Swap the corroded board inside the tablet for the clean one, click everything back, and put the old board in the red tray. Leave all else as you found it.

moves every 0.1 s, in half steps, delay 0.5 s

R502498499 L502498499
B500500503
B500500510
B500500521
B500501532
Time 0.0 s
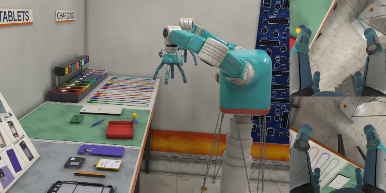C514 R558566716501600500473500404126t500427623i572500623m500572623r428500623e581523784 L532574632500600500528500596126t500573623i573500623m500427623r427500623e567533569

R503496497 L503496497 B500502541
B500503549
B500504557
L502498499 B500506563
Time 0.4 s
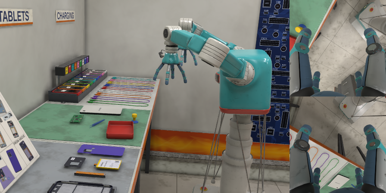C514 R557566714501600500475500403126t500427623i572500623m500572623r428500623e578523783 L534574629501600500525500597126t500573623i573500623m500427623r427500623e570533567

L502498499 B500508568
R499498498 B500510572
B500513574
B501515575
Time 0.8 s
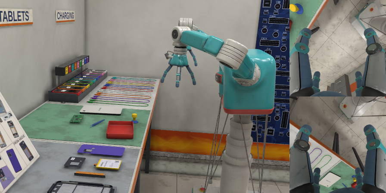C514 R556566703501600500490500401126t500427623i572500623m500572623r428500623e566523774 L544574615500600500511500599126t500573623i573500623m500427623r427500623e589533559

B501518575
B501520572
B501523572
L502498499 B503525571
